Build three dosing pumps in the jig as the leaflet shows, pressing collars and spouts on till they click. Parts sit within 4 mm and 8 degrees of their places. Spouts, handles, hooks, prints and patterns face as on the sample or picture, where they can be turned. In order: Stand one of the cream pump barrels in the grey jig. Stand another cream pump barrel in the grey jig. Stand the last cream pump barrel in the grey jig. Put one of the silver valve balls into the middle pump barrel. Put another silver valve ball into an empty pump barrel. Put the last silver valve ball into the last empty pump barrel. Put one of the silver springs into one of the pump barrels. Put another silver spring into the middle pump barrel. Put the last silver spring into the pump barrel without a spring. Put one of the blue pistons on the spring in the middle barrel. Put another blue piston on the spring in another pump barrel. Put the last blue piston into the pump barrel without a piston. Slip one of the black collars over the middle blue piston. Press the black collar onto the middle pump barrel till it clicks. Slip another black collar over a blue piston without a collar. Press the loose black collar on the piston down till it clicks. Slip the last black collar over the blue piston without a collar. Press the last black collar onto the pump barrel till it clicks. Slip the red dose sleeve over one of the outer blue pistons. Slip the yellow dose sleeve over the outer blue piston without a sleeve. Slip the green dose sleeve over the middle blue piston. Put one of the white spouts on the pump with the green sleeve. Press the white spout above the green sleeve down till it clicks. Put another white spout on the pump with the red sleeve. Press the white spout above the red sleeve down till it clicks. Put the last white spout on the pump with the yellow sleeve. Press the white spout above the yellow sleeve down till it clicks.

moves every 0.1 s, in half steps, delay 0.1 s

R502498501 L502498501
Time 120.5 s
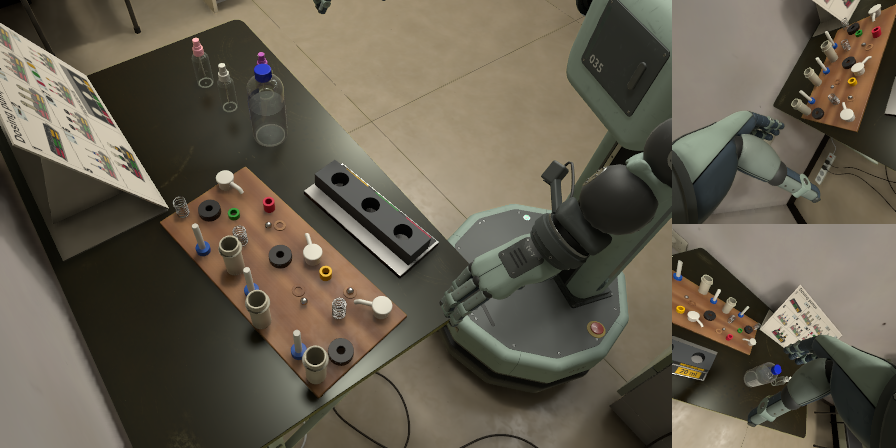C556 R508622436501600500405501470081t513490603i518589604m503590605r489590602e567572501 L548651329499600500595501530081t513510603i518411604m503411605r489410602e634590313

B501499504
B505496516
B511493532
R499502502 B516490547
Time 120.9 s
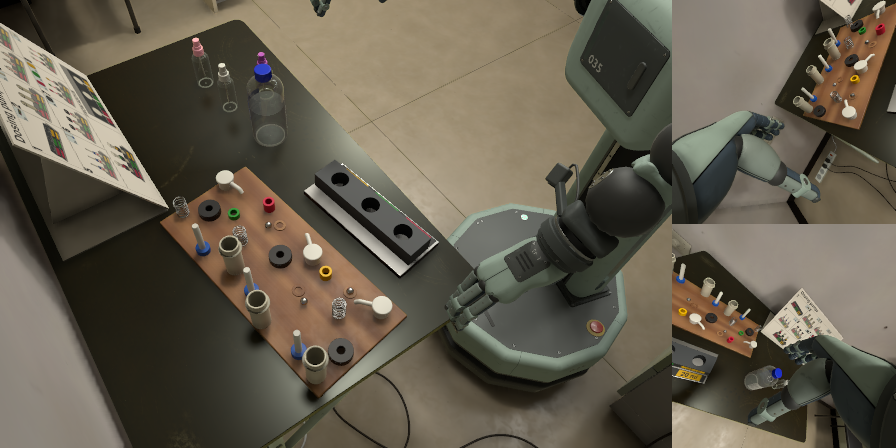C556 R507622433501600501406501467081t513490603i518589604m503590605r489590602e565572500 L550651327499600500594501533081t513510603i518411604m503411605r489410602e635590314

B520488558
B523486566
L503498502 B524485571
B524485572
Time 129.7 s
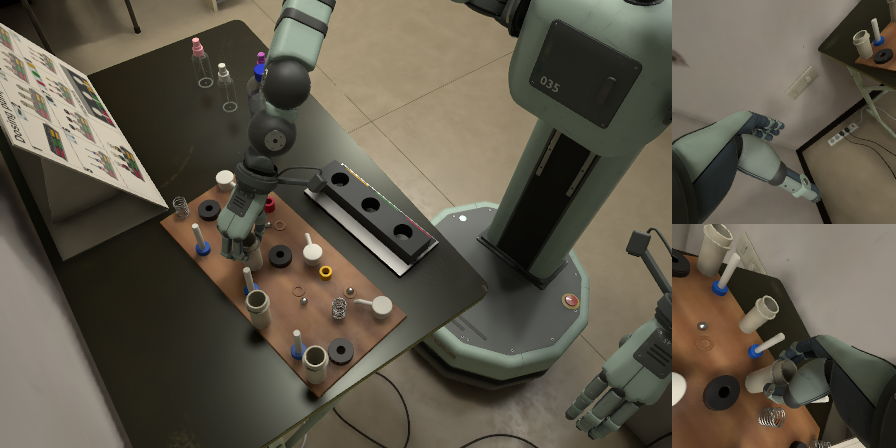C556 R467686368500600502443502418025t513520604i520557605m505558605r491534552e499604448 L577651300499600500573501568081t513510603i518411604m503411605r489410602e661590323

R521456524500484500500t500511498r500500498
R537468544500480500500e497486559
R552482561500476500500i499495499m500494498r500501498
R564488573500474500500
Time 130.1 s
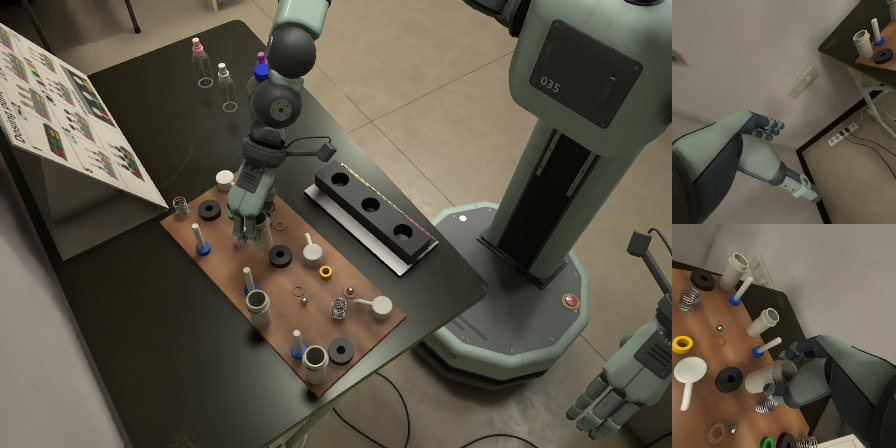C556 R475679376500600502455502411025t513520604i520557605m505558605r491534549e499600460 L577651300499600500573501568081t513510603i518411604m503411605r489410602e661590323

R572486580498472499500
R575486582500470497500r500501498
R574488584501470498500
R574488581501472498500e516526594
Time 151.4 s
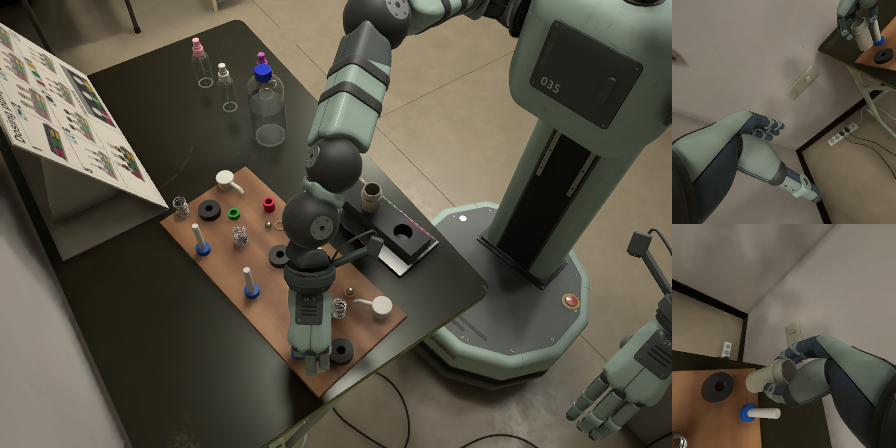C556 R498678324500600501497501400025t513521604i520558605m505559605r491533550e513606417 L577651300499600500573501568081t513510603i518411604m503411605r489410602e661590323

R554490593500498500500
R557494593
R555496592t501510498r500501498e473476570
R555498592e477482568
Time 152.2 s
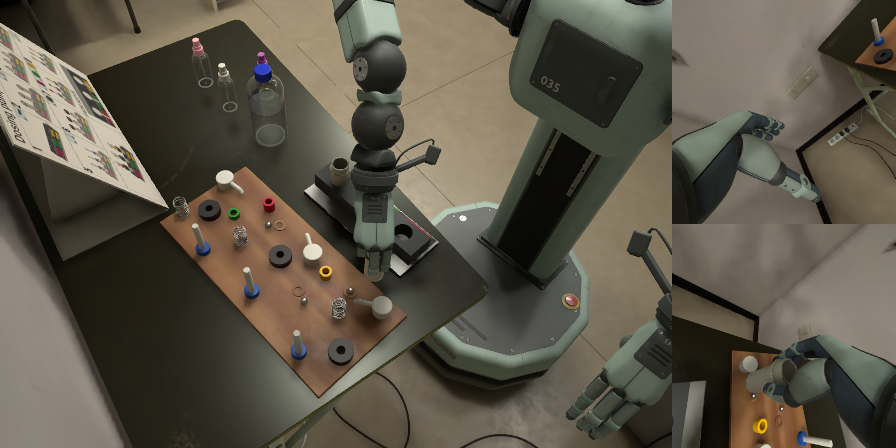C556 R519675359499600500498500400025t513521604i520558605m505559605r491535547e504594444 L577651300499600500573501568081t513510603i518411604m503411605r489410602e661590323

R551500588
R544502577
R530512552
R516522525
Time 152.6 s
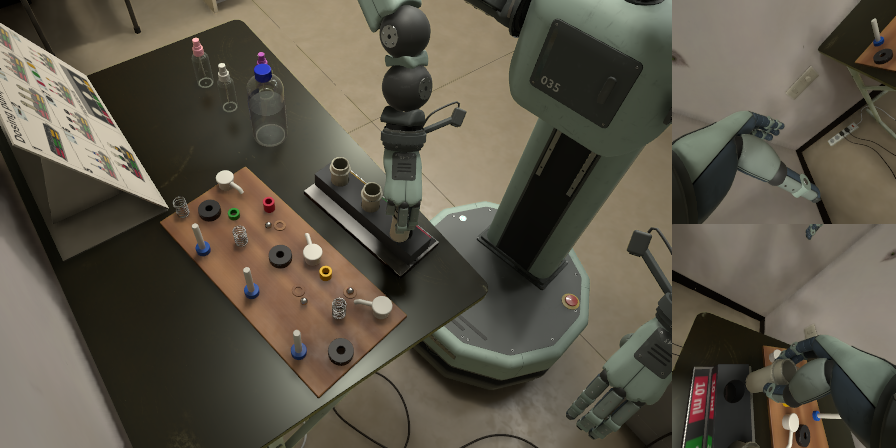C556 R531675378499600500498500400025t513521604i520558605m505559605r491535547e504592457 L577651300499600500573501568081t513510603i518411604m503411605r489410602e661590323

R505518509
hold
hold
hold
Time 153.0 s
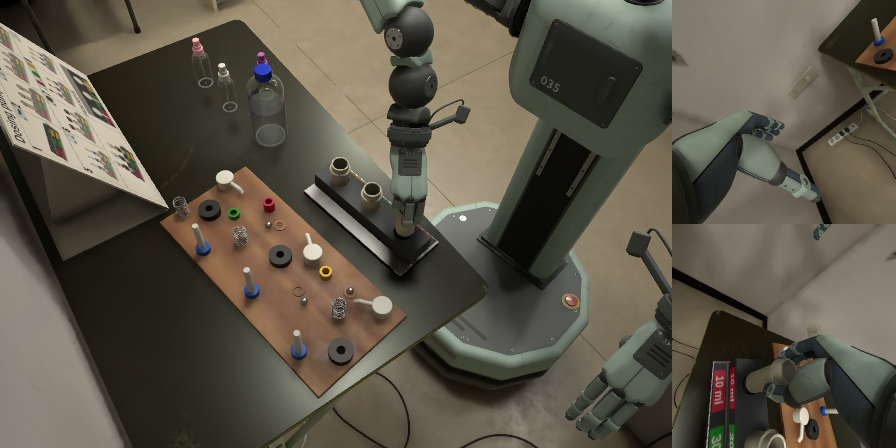C556 R532678380500600501498501400025t513521604i520558605m505559605r491535547e503593456 L577651300499600500573501568081t513510603i518411604m503411605r489410602e661590323

hold
hold
R501500498
hold
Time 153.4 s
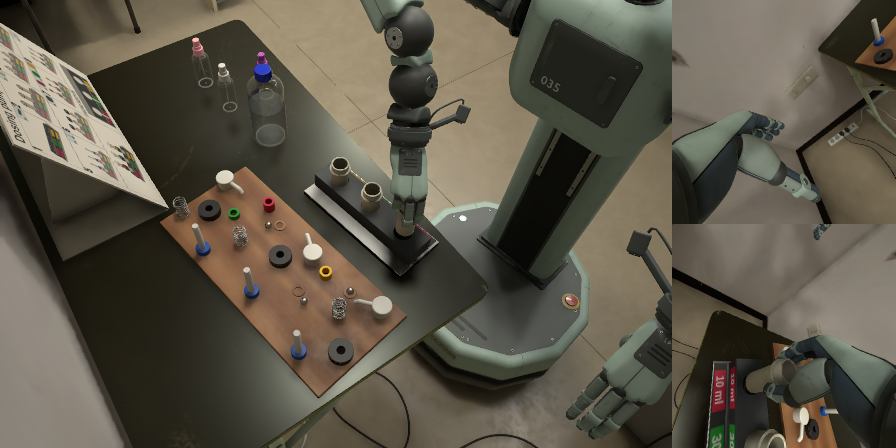C556 R532678379500600501498501400025t513521604i520558605m505559605r491535547e503593456 L577651300499600500573501568081t513510603i518411604m503411605r489410602e661590323

hold
hold
R501506506497500500500
R498512509494500501500
R499516507
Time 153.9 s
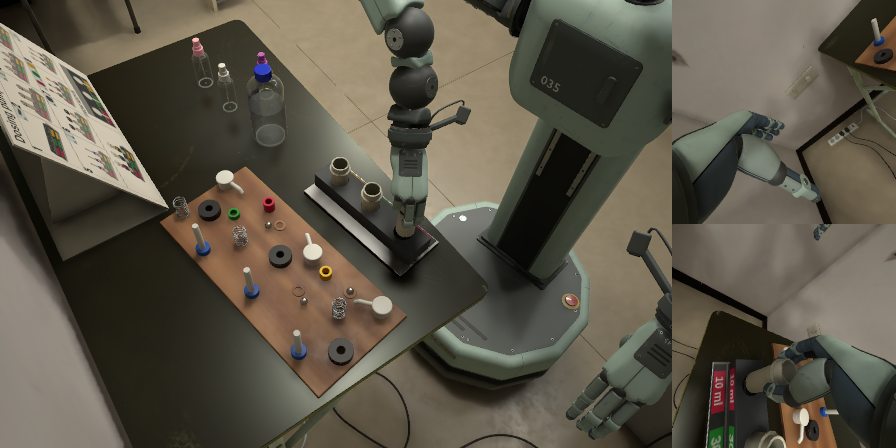C556 R532679380499600500498500400025t513521604i520558605m505559605r491535547e502594457 L577651300499600500573501568081t513510603i518411604m503411605r489410602e661590323

R499514504
hold
hold
hold
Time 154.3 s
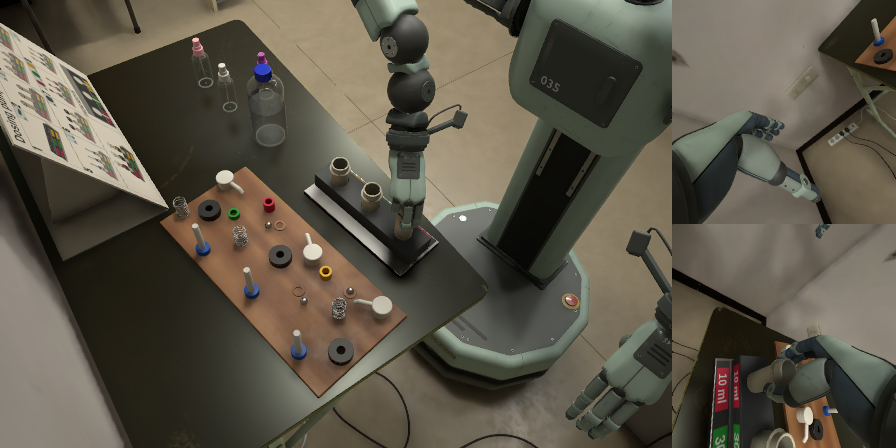C556 R532682380499600499498499400025t513521604i520558605m505559605r491535547e502596457 L577651300499600500573501568081t513510603i518411604m503411605r489410602e661590323

hold
R502514501
R502530501
R499532502
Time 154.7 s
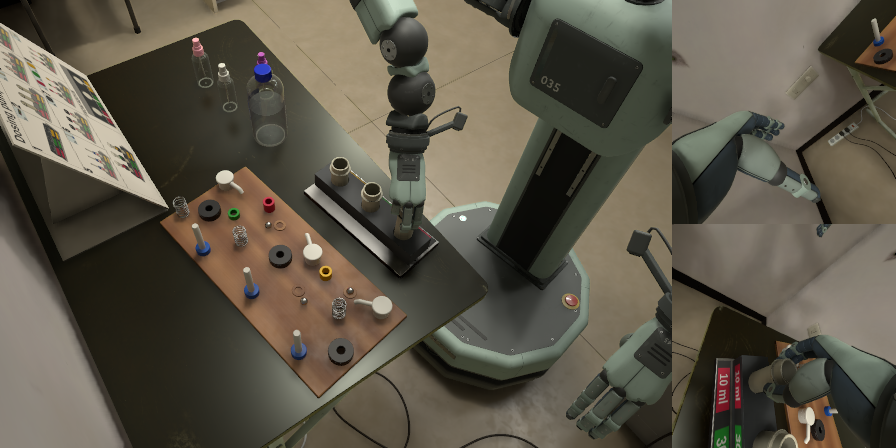C556 R532685380499600499498499400025t513521604i520558605m505559605r491535547e501598455 L577651300499600500573501568081t513510603i518411604m503411605r489410602e661590323

R499526502
R502514501
hold
hold
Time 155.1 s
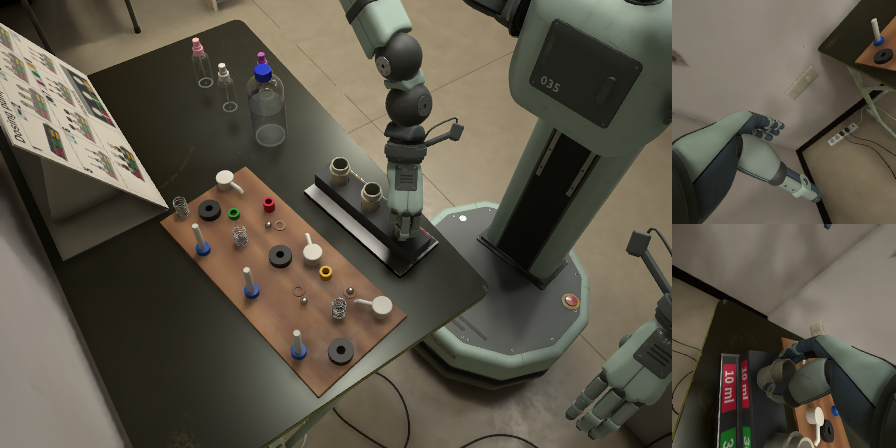C556 R532689380499600499498499400025t513521604i520558605m505559605r491535547e500600454 L577651300499600500573501568081t513510603i518411604m503411605r489410602e661590323

R500498503t501508498i499496499m500496498r500501500
Rt500503500i500499500m500499500
Rt500499500i500501500m500501500r500499500
Rr500499500
Rt500499500i500501500m500501500
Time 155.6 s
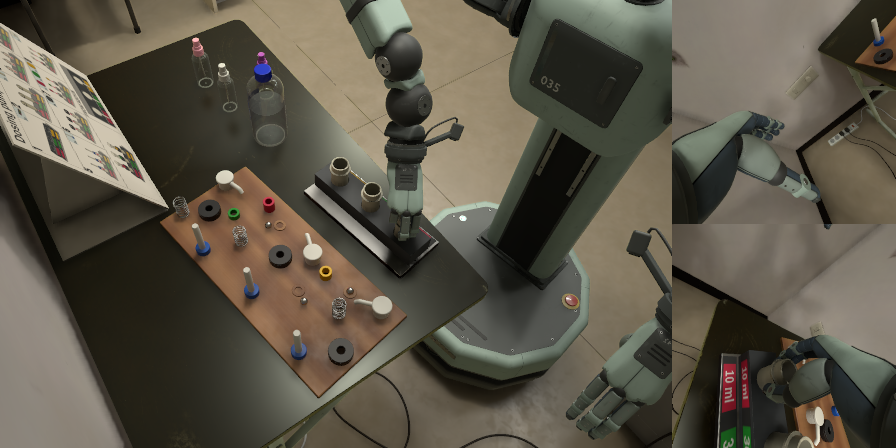C556 R532688380499600499498499400027t513520605i520559606m505559606r491536547e500600454 L577651300499600500573501568081t513510603i518411604m503411605r489410602e661590323

Ri500501500m500501500
Rt500497500i500503500m500503500
Rt500494500i500506500m500506500r500500502
Rt500493500i500507500m500507500r500499504
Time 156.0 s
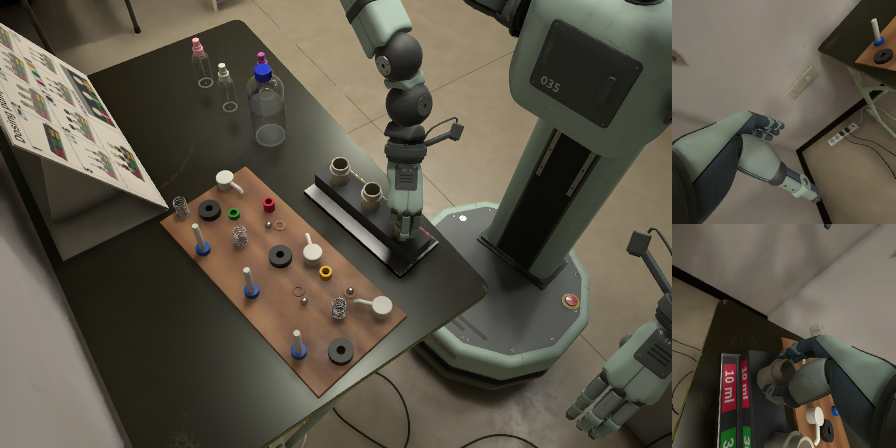C556 R532688380499600499498499400032t513517605i520562606m505562606r491535547e500600454 L577651300499600500573501568081t513510603i518411604m503411605r489410602e661590323

Rr501498505
Rt500497500r500499505
Rr500500504
R502496501r500501503
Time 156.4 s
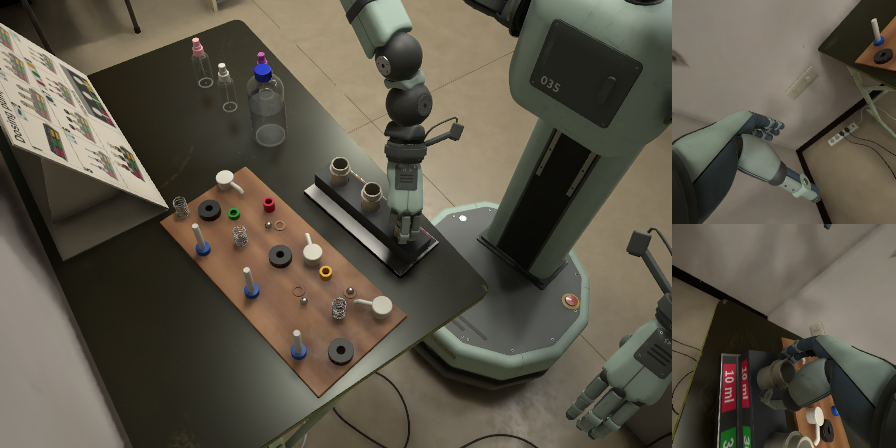C556 R532688380499600499498499400043t513512605i520567606m505568606r492533552e500600454 L577651300499600500573501568081t513510603i518411604m503411605r489410602e661590323

R502486501r500500502
R502474501e501492511
R500458503e505482519
R500448503e511470521
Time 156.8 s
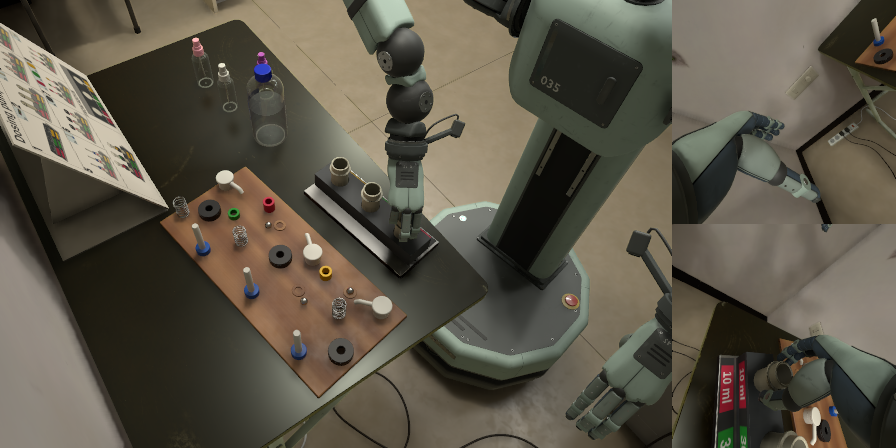C556 R532685380499600499498499400044t513511605i520568606m505568606r492534555e501598456 L577651300499600500573501568081t513510603i518411604m503411605r489410602e661590323

R502452501e512470517
R502466501e509480512
R500482503e505490507
Re500498503
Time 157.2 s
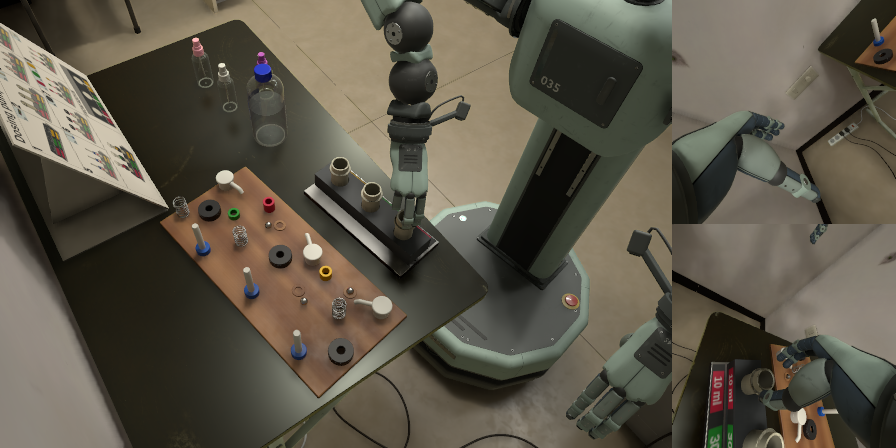C556 R532676380499600499498499400044t513511605i520568606m505568606r491534555e503593459 L577651300499600500573501568081t513510603i518411604m503411605r489410602e661590323

R500500503
hold
R502500501
Rt500497500i499503500m500496498
Rt500491501i497510501m499482489
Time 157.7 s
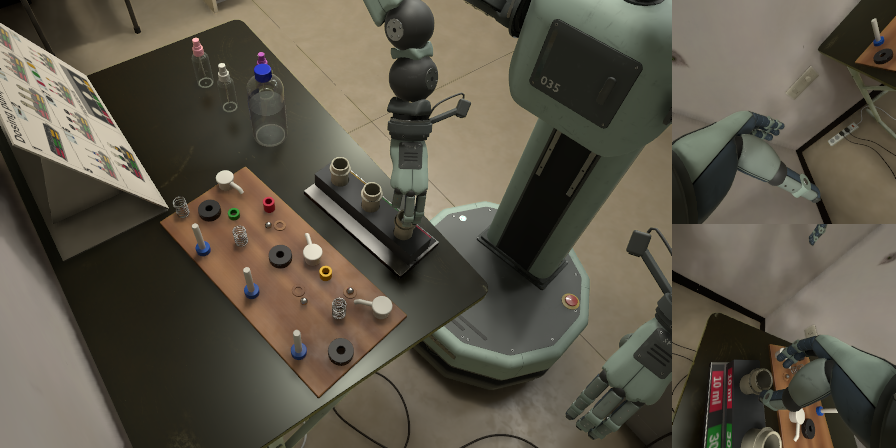C556 R532676380499600499498499400044t513511605i520568606m505568606r491534555e503593459 L577651300499600500573501568081t513510603i518411604m503411605r489410602e661590323

Rt500484500i495517500m499471474
Rt500482498i495516498m500475466
Rt500487498i495511497m501487469
Rm501498485
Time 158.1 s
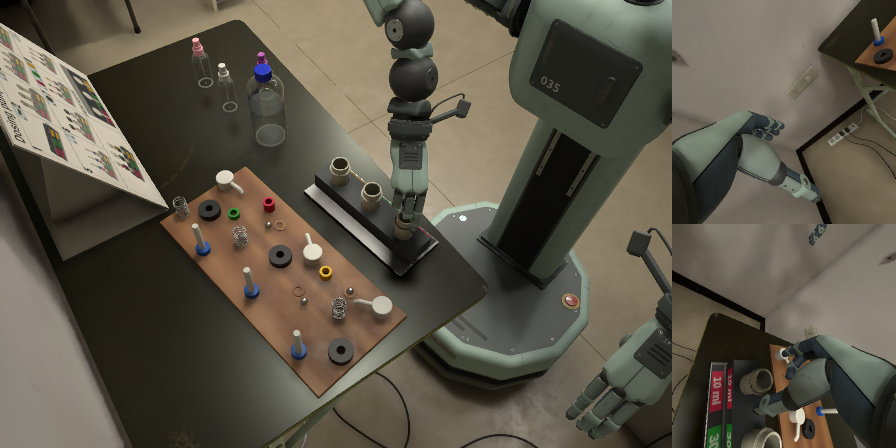C556 R532676380499600499498499400055t513494604i515585605m504538575r491534555e503593459 L577651300499600500573501568081t513510603i518411604m503411605r489410602e661590323

Ri499504499m501498494
Rm500500497
hold
R499498502t500502500i500499500m500500498
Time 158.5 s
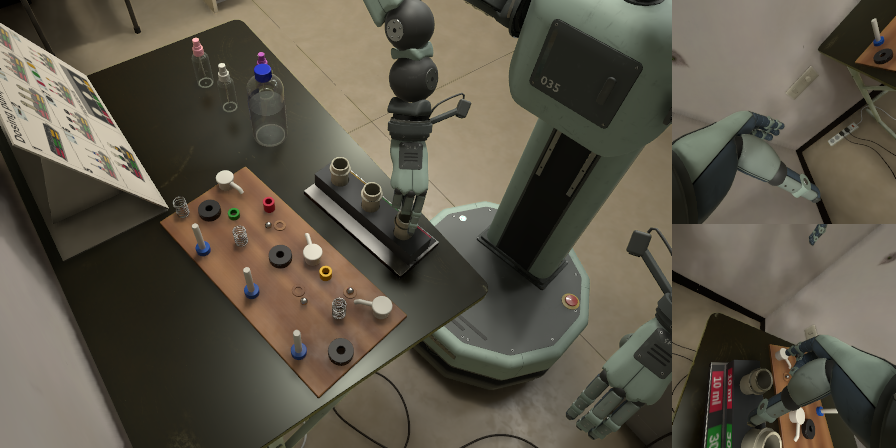C556 R532676380499600499498499400061t512489603i513589604m505537563r491534555e503593459 L577651300499600500573501568081t513510603i518411604m503411605r489410602e661590323

R492492497500504500500t500505501i500495501
R483490489500510500500t500508501i500492501
R463502473500518500500t500510501i500491501
R442518457501524498500t500511500i500490500
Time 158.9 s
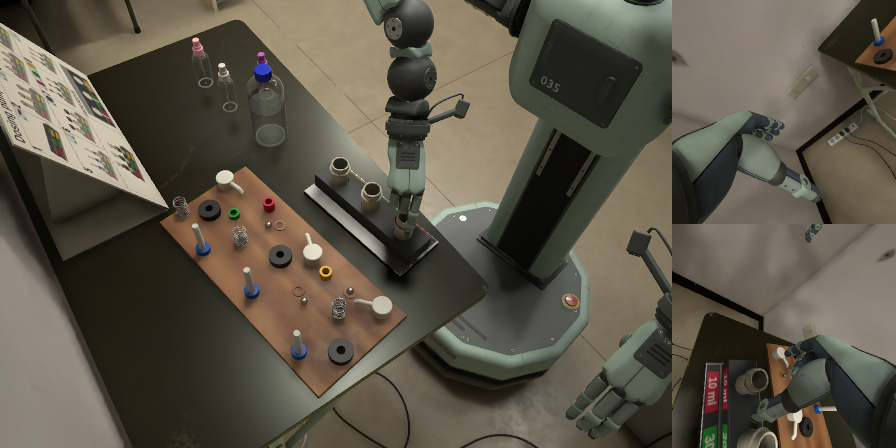C556 R530675379499600499494499400053t513494604i513584605m505536562r491534555e503592459 L577651300499600500573501568081t513510603i518411604m503411605r489410602e661590323

R425528446501528498500t500511500i500490500
R414532441500532500500t500511500i500489500
R413534439500534500500t500511500i500489500
R414532441500534500500t500511500i500489500
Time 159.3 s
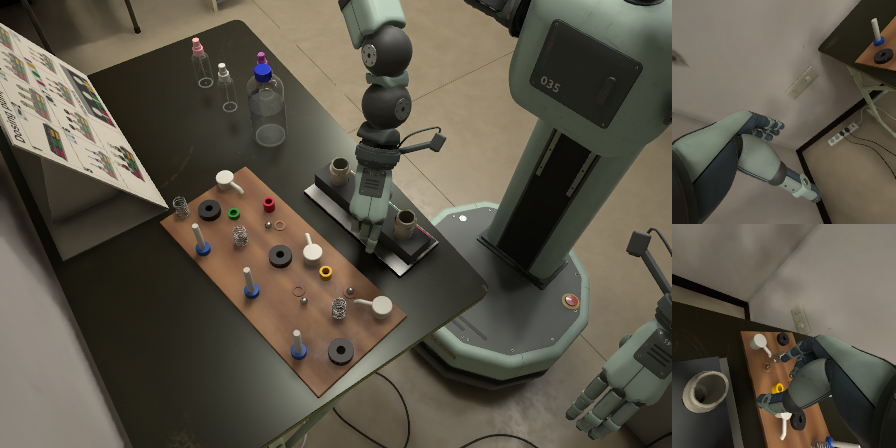C556 R512681367500600500471500404031t513509604i513569605m505536562r491534555e503596447 L577651300499600500573501568081t513510603i518411604m503411605r489410602e661590323

R418530443502532501500t500510500i500490500e503534438
R422530447502530501500t500507500i500496500
R438526456500528500500t500502500i499496500
R453522469500522500500t500499500i500499500
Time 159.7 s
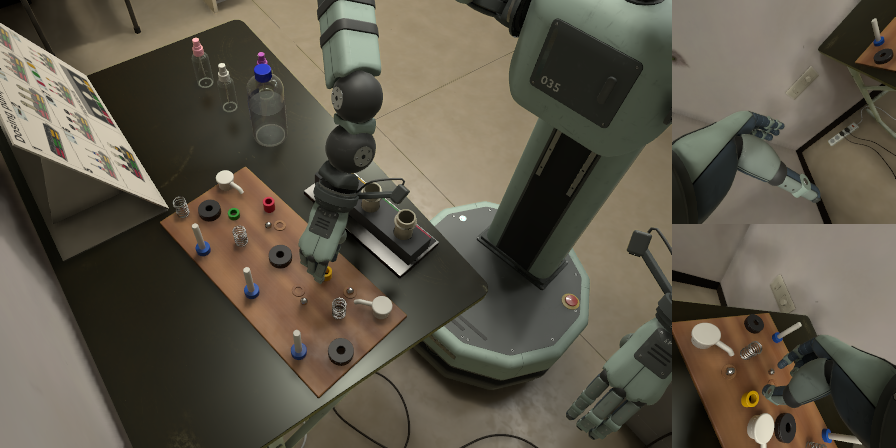C556 R495688355500600502450502413015t513520605i513559605m505536562r491534555e504603435 L577651300499600500573501568081t513510603i518411604m503411605r489410602e661590323

R474522482499516502500t501506498i501492498m500500499r500500499
R486526492499512502500t500501500i500499500m500501500r500501500
R494518498t500504499i500497499
Rt501511497i501490497m500500498r500500498
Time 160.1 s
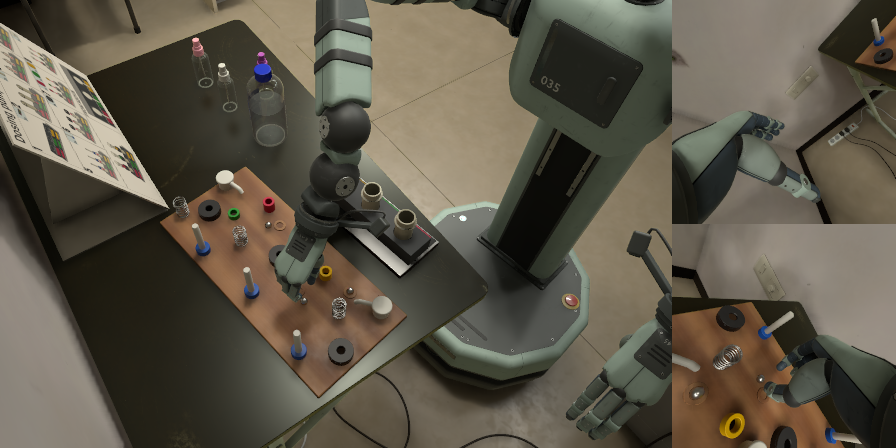C556 R490694351500600502441502419011t513522604i513555605m505537562r491534555e505607430 L577651300499600500573501568081t513510603i518411604m503411605r489410602e661590323

Rt500499501i500502501m500500501r500500501
Rt500502500i500499500m500499500r500499500
Rt499494502i499507502m500500501r500500501
hold
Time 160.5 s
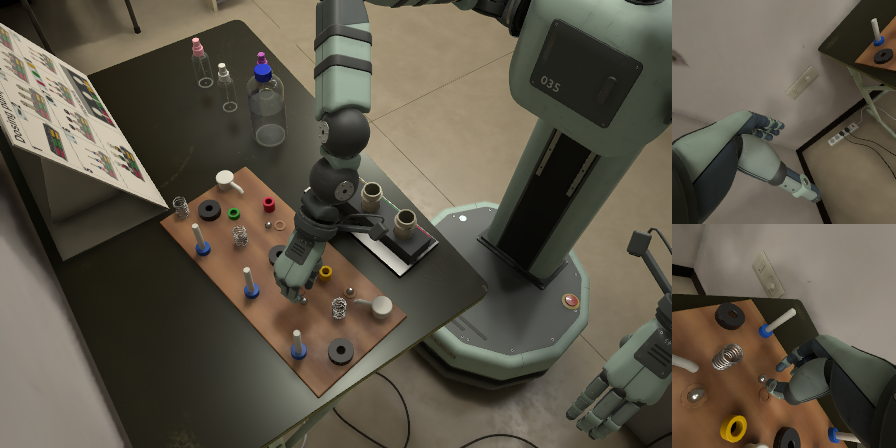C556 R490694351500600501441501420007t513525604i513553604m505536562r491534555e504607430 L577651300499600500573501568081t513510603i518411604m503411605r489410602e661590323

R499508502
R500524500t500498500
R500534500
R500532500
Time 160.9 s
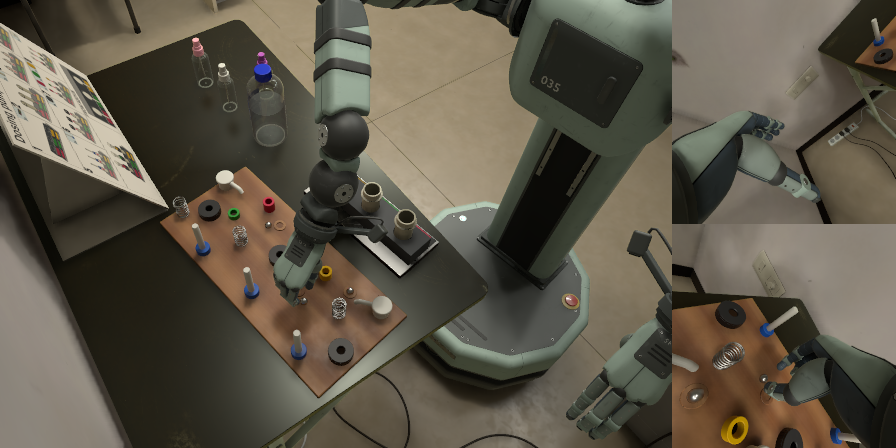C556 R490696351500600501441501420012t513522605i513557605m505537562r491534555e504608429 L577651300499600500573501568081t513510603i518411604m503411605r489410602e661590323

R500522503
R502510504
hold
hold
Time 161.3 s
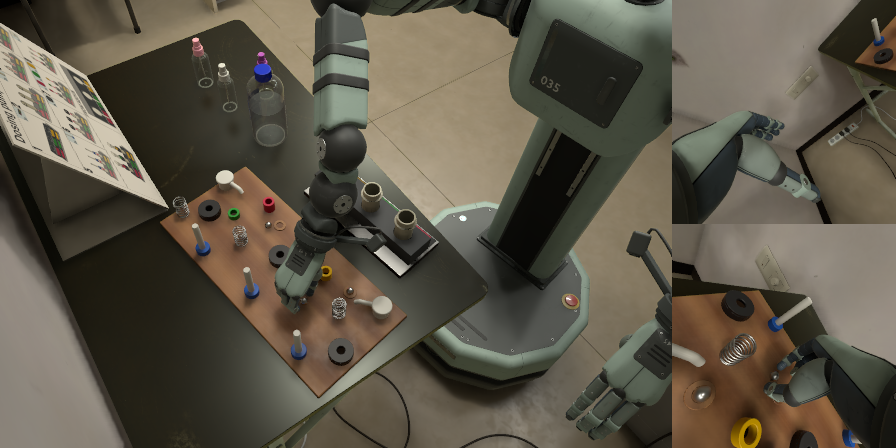C556 R490701350500600501441501419013t513521604i513557605m505537562r491534555e504611428 L577651300499600500573501568081t513510603i518411604m503411605r489410602e661590323

Rt500504500i500497500
Rt500505500i500495500
Rt500505500
Rt500504500i500495500
Rt500504500i501495500
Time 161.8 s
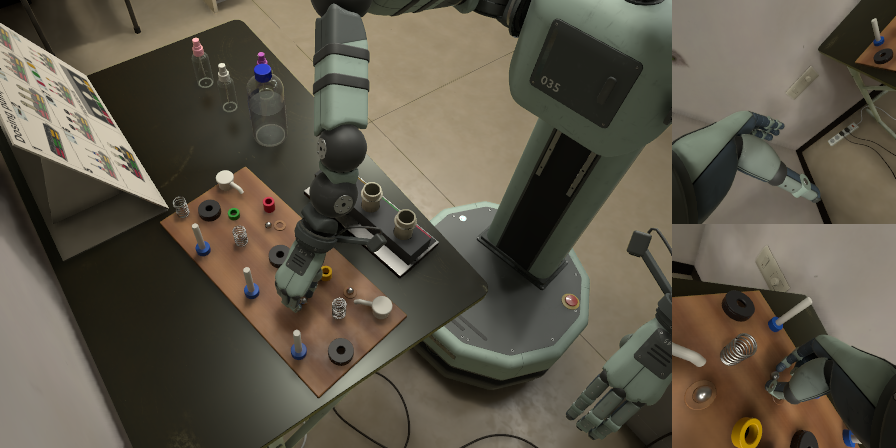C556 R490701350500600501441501419006t513526604i513553605m505537562r491534555e504611428 L577651300499600500573501568081t513510603i518411604m503411605r489410602e661590323

Rt500504500i501495500
Rt500501500i500498500
Rt500502499i500497499m500500499r500500499
R500492503m500500498r500500498
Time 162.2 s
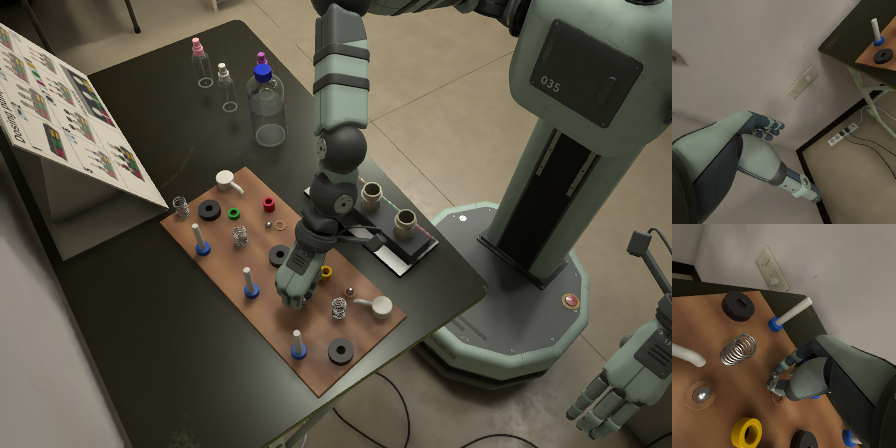C556 R490701350500600501441501419003t513527605i513550606m505537562r491534555e504611428 L577651300499600500573501568081t513510603i518411604m503411605r489410602e661590323

R502480507500498500500t501505499i501495499
R511468519500492500500m500500498
R523466539500484500500
R536466558500478500500e482472562
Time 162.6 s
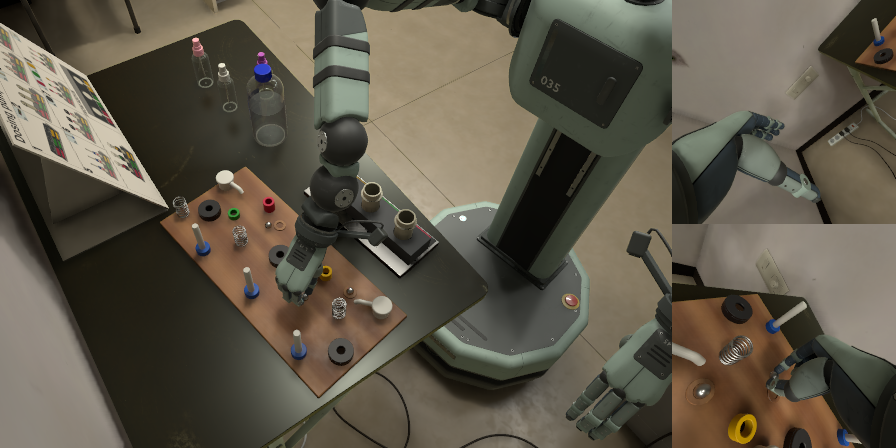C556 R491697353500600501444501417003t513528605i513550606m506537560r491534553e503607433 L577651300499600500573501568081t513510603i518411604m503411605r489410602e661590323

R544462573500474500500e481472576
R550458579500472500500
R551458581501472498500
R552458579501472498500
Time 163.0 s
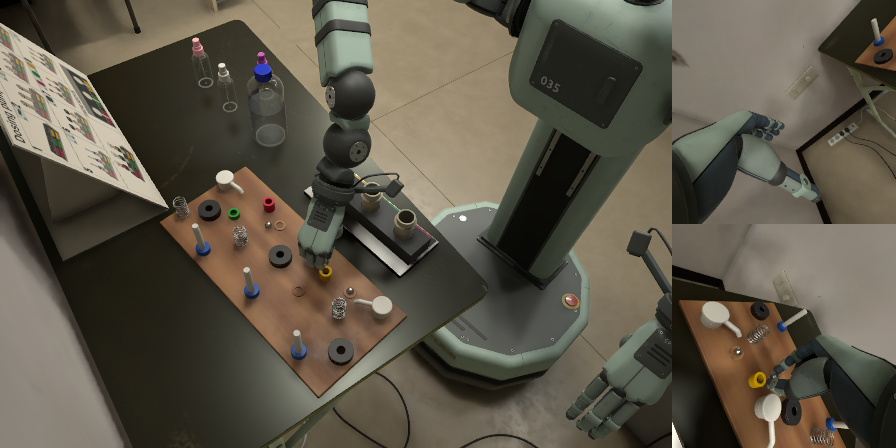C556 R501689368500600501461501408003t513528605i514550606m506537559r491534553e500600450 L577651300499600500573501568081t513510603i518411604m503411605r489410602e661590323

R552458579501472498500
R551460578501472498500
R546460574500472500500
R539468564500476500500e505506578
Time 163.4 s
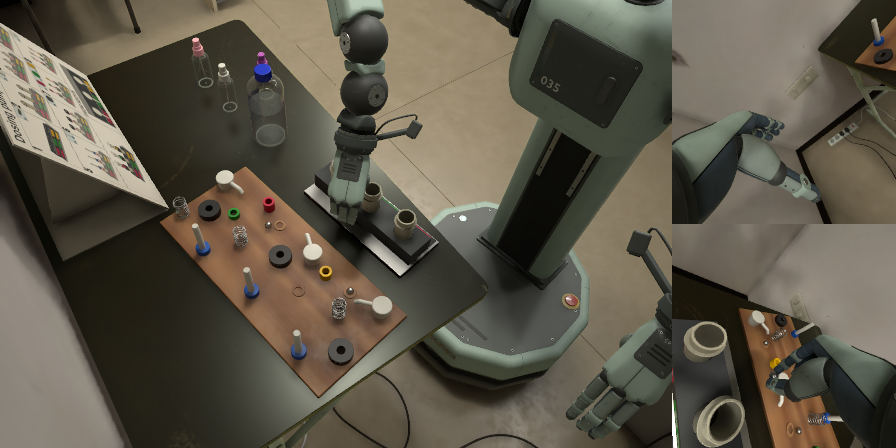C556 R512680384500600502480501402003t513528605i514550606m506537559r491534553e502596469 L577651300499600500573501568081t513510603i518411604m503411605r489410602e661590323

R530478549501480498500
R520492533501484498500
R512508520500488500500
R509516512500492500500
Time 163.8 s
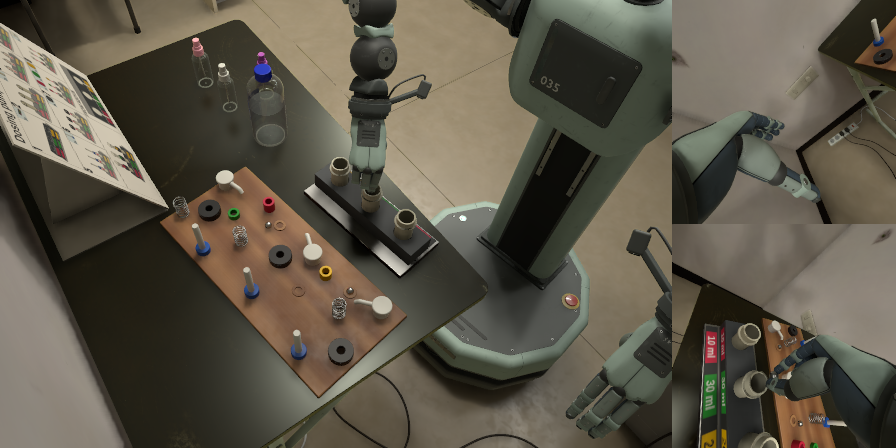C556 R518677393500600501494501400003t513528605i514550606m506537559r492534553e502599479 L577651300499600500573501568081t513510603i518411604m503411605r489410602e661590323

hold
hold
hold
R500504503
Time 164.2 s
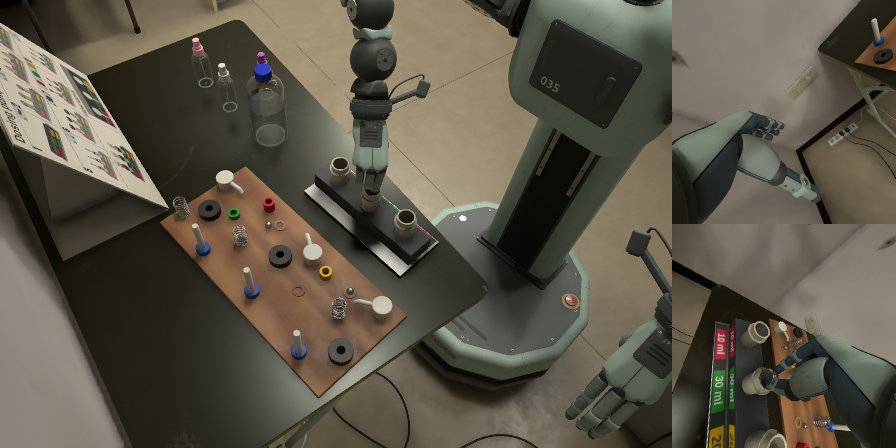C556 R518678394500600501497501400003t513528605i514550606m506537559r491534553e502600479 L577651300499600500573501568081t513510603i518411604m503411605r489410602e661590323

R498510503
R498508503
hold
hold
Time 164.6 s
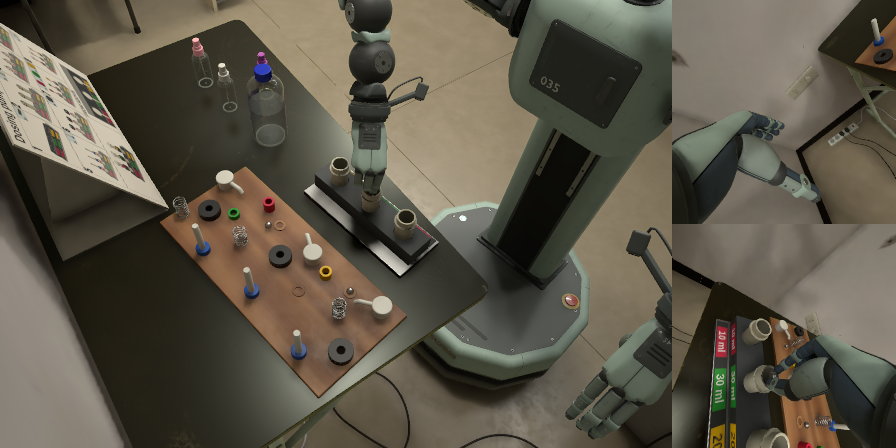C556 R518680394500600501497501400003t513528605i514550606m506537559r491534553e502601479 L577651300499600500573501568081t513510603i518411604m503411605r489410602e661590323

hold
Rt500502499i500498499
Rt499500500i500499500
Rt500499500i500501500
hold
Rt500499500i500501500
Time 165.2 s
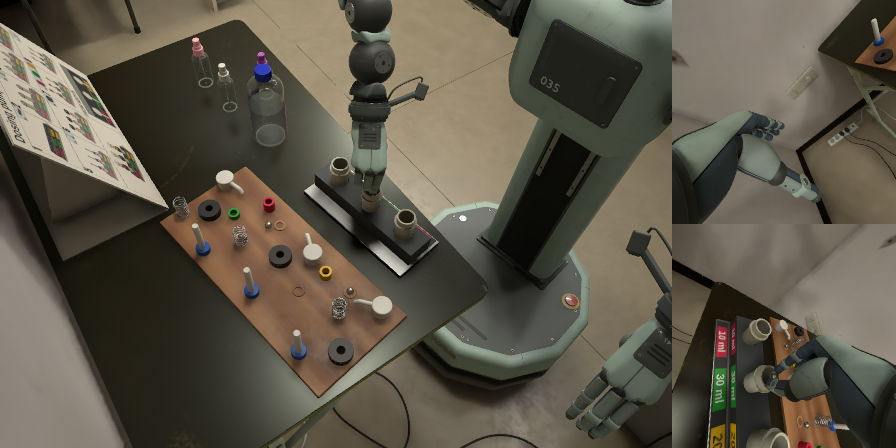C556 R518680394500600501497501400004t513527605i513550606m506537559r491534553e502601479 L577651300499600500573501568081t513510603i518411604m503411605r489410602e661590323

Rt500499500i500502500
Rt500495500i499505500
Rt500494500i499507500m500500502r500500501
Rt500496499i499505499r500500502
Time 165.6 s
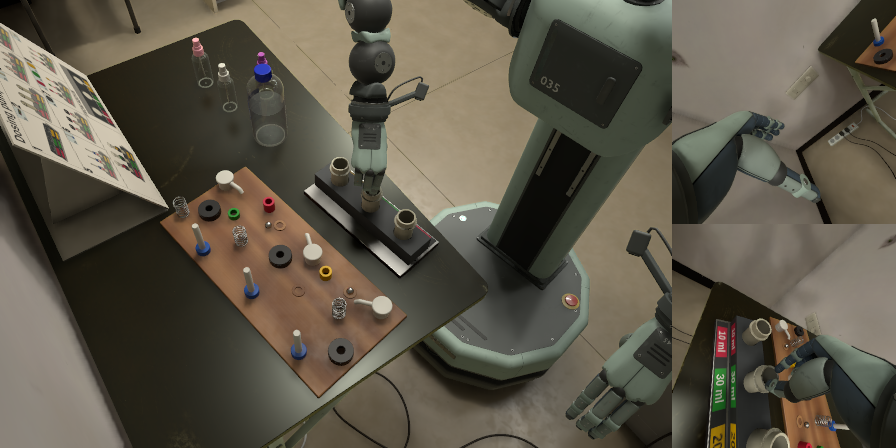C556 R518680394500600501497501400009t513524605i513554606m506537559r491534553e502601479 L577651300499600500573501568081t513510603i518411604m503411605r489410602e661590323

hold
Rm500500501
Rm500500501
R497496500500496500500
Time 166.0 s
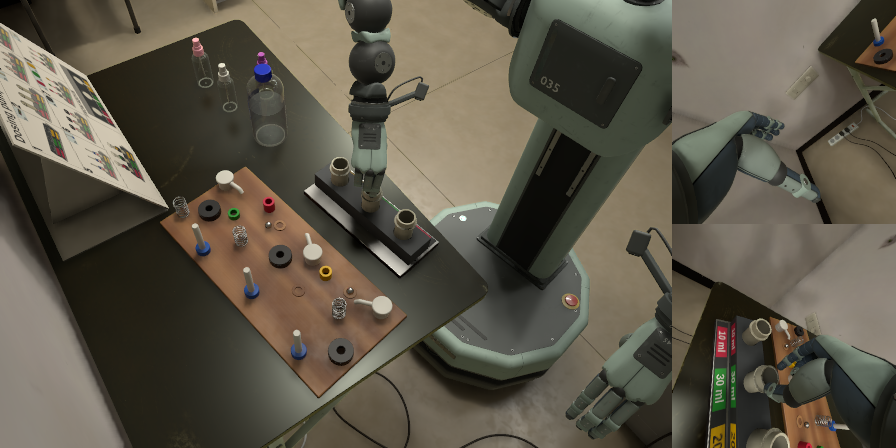C556 R518680394500600501497501400013t513521604i512557605m506537561r491534555e502601479 L577651300499600500573501568081t513510603i518411604m503411605r489410602e661590323

R490490500500492500500
R471492498500486500500
R448504495500476500500
R426518490500468500500
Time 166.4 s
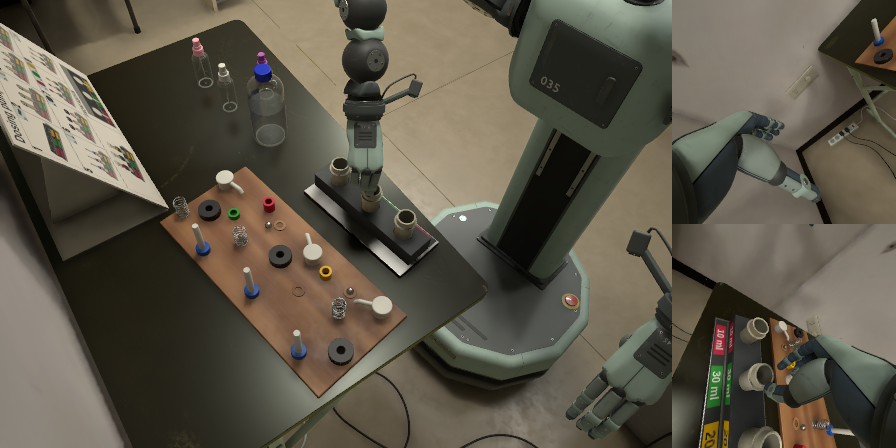C556 R513679394500600502505502400013t513521604i512557605m506537562r491534555e502602481 L577651300499600500573501568081t513510603i518411604m503411605r489410602e661590323

R414524486500466500500
R409526487500464500500
R406524487500462500500
R409524487500462500500
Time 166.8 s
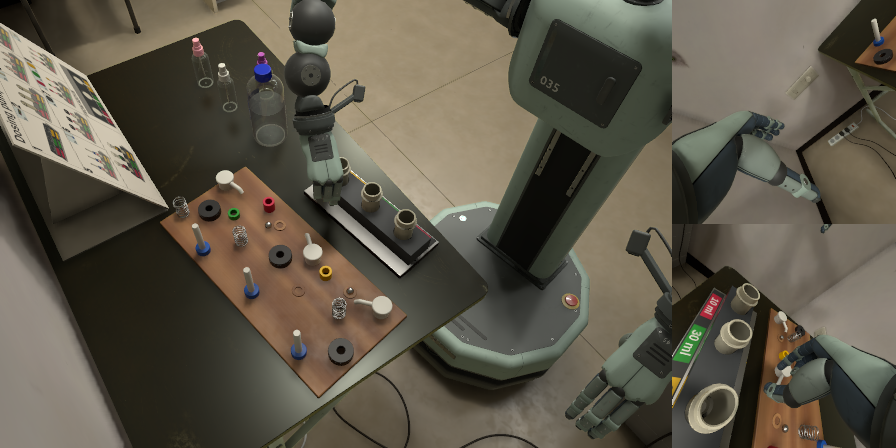C556 R495684391500600502530501405013t513521604i512557605m506537562r491534555e499604473 L577651300499600500573501568081t513510603i518411604m503411605r489410602e661590323

R411522487500464500500
R422520490500468500500
R439518493500472500500
R461520495499478502500
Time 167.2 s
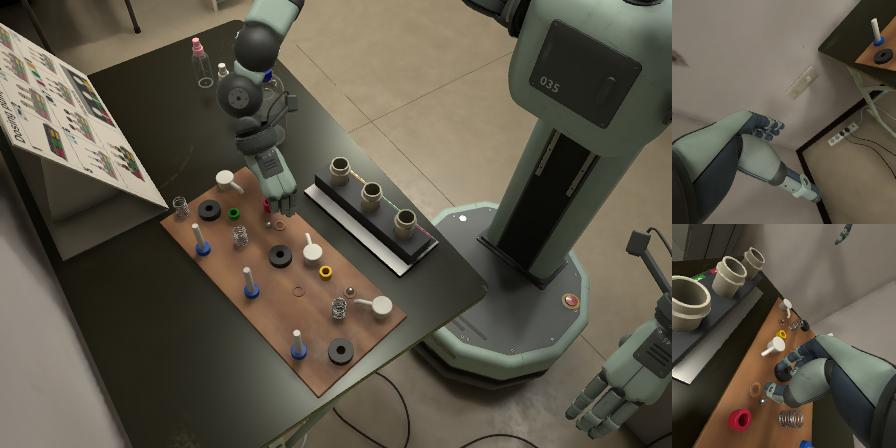C556 R477689389501600502554501416013t513521604i512557605m506537562r491534555e497608458 L577651300499600500573501568081t513510603i518411604m503411605r489410602e661590323

R478524498499484502500
R489522501500490500500
hold
hold
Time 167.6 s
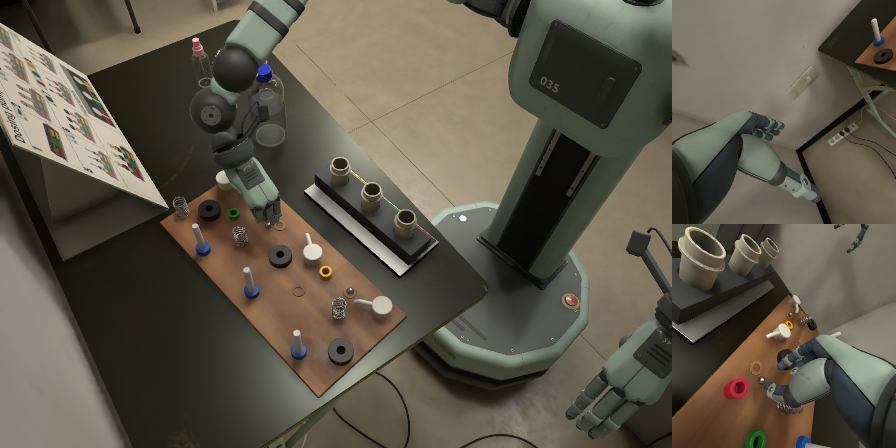C556 R472694388500600501562501422013t513521604i512557605m506537562r491534555e497611453 L577651300499600500573501568081t513510603i518411604m503411605r489410602e661590323

hold
hold
hold
R503516500499502502500
R503530500498502503500
